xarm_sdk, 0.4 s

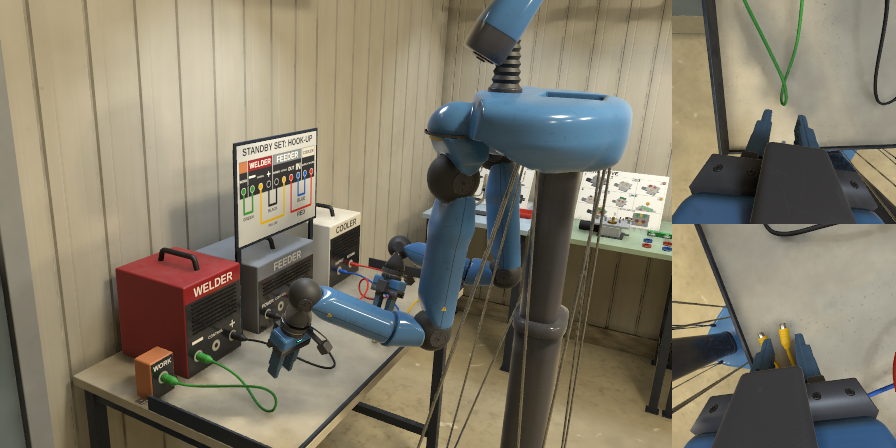R 352 -93 920, 9 39 -92, 97 -24 -1, 31. L 408 399 982, 33 -8 -94, -25 -97 0, 34. Base. Camera -243 1452 1713, 42 -86 -29, -89 -45 3
right.set_servo_cartesian([351.7, -92.8, 920.4, -179.6, -23.6, 76.0])
right.set_gripper_position(285)
left.set_servo_cartesian([407.8, 398.8, 982.3, -179.7, -20.0, -14.8])
left.set_gripper_position(311)
base.move(0.0, 0.0, 0.0)

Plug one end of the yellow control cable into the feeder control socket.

right.set_servo_cartesian([351.3, -93.4, 896.9, -179.8, -23.6, 76.0])
left.set_servo_cartesian([408.1, 398.5, 982.4, -179.7, -19.9, -14.8])
base.move(0.1, -0.1, 0.0)
